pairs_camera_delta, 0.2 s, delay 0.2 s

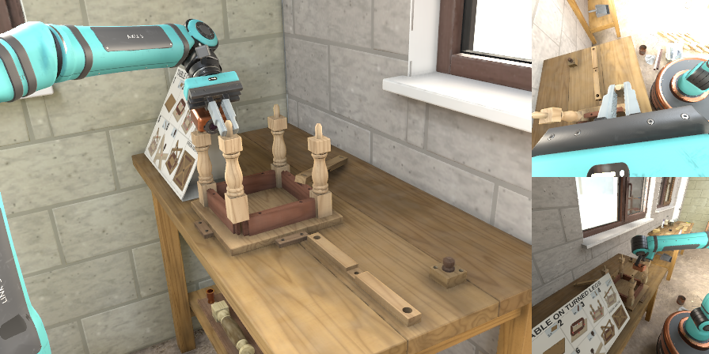R -75 -98 1030, 36 85 -38, -91 22 -36, 14. Base. Camera 570, -7 -92 -39

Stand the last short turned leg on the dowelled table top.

position x=+2 y=+2 z=+5 grip=-7 | base forward=+0 left=+0 turn_left=+0.0
